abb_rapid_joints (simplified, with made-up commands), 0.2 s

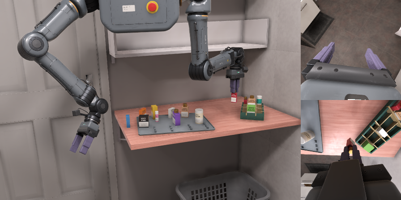R joints -4 0 36 105 12 -102 -80, 324 -482 170, 0 1 -100, 53 -85 -1, 14. L joints -55 32 -37 103 4 -83 -4, -204 271 53, -59 33 -74, 70 67 -26, 94. Torso joints 734. Base. Camera -1241 -125 536, 96 8 -25, 7 -100 -4
T_ROB_R: MoveAbsJ [-4.0,-0.4,36.0,105.0,12.3,-102.1,-80.1], v10, fine, tool0;
T_ROB_R: g_MoveTo 14.1;
T_ROB_L: MoveAbsJ [-55.0,31.7,-37.1,102.5,3.6,-83.3,-4.3], v10, fine, tool0;
T_ROB_L: g_MoveTo 94.0;
Set_torso [734.1];
Set_base [0.0,0.0,0.0];

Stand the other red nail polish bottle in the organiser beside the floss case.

T_ROB_R: MoveAbsJ [2.2,3.7,40.7,96.5,9.2,-100.6,-86.0], v300, fine, tool0;
T_ROB_R: g_MoveTo 12.4;
T_ROB_L: MoveAbsJ [-54.9,31.6,-37.1,102.5,3.6,-83.4,-4.3], v10, fine, tool0;
Set_base [0.0,-0.1,0.0];
